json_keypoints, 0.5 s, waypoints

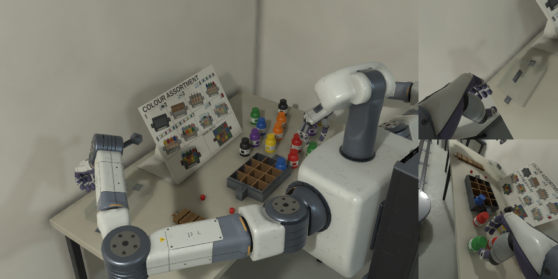R 434 -402 869, 0 0 -100, 51 86 -1, 42, tips 15 18 124, 23 75 125, 6 76 125, -10 40 66, -21 39 59. L 615 370 971, 0 0 -100, -100 0 0, 30, tips 15 -24 124, 21 -69 126, 4 -69 125, -12 -70 122, -28 -72 109. Base. Camera -391 857 1833, 62 -56 -55, -68 -73 -2
{"right": {"points": [434.3, -401.4, 989.4, 418.0, -428.8, 869.6, 449.7, -375.1, 869.3], "thumb": [15.5, 18.1, 124.2], "index": [23.4, 75.4, 125.2], "middle": [6.2, 75.5, 125.3], "ring": [-9.7, 40.3, 65.7], "little": [-21.4, 38.9, 59.4]}, "left": {"points": [615.6, 370.0, 1091.4, 590.3, 370.0, 971.4, 640.6, 370.0, 971.3], "thumb": [15.1, -24.0, 124.1], "index": [21.0, -69.2, 125.5], "middle": [4.1, -69.4, 124.9], "ring": [-12.4, -69.6, 121.7], "little": [-27.6, -72.3, 109.1]}, "base": [0.0, 0.0, 0.000]}

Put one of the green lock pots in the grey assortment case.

{"right": {"points": [436.0, -401.9, 974.5, 422.7, -424.5, 854.6, 448.6, -380.6, 854.3], "thumb": [15.0, 24.3, 124.2], "index": [23.4, 69.5, 125.2], "middle": [6.2, 68.2, 125.3], "ring": [-9.8, 40.4, 65.5], "little": [-20.9, 39.0, 59.1]}, "left": {"points": [615.8, 369.9, 1091.3, 590.1, 369.8, 971.3, 641.1, 369.8, 971.2], "thumb": [15.2, -24.5, 124.5], "index": [20.9, -69.6, 125.7], "middle": [4.1, -69.0, 125.4], "little": [-27.4, -72.3, 109.1]}, "base": [-0.1, 0.6, 0.000]}
